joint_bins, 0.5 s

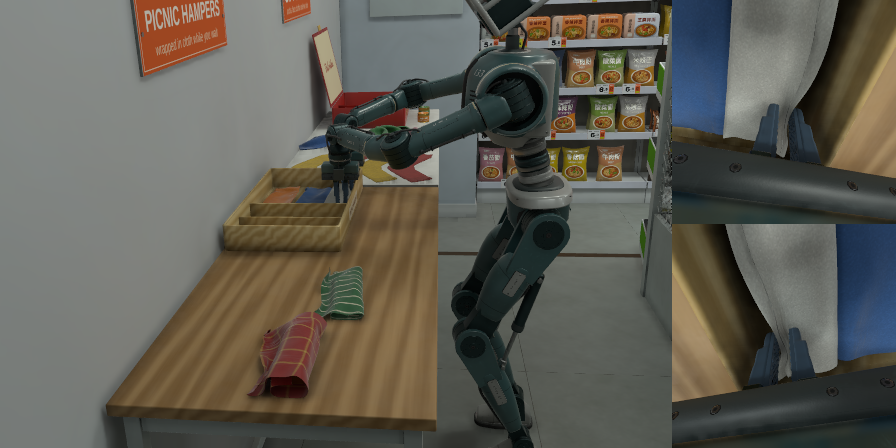R joints 73 32 -88 80 77 -80 -40, 522 -164 33, 0 1 -100, 100 -2 0, 13. L joints 65 3 -74 61 61 -90 -37, 524 -11 34, 0 0 -100, -100 2 0, 13. Torso joints 419. Base. Camera 261 2065 706, 13 -93 -34, -99 -12 -4

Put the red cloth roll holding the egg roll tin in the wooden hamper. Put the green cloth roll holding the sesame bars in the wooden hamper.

128 115 132 98 152 106 108 30 132 113 135 90 147 113 106 31 128 128 128 128
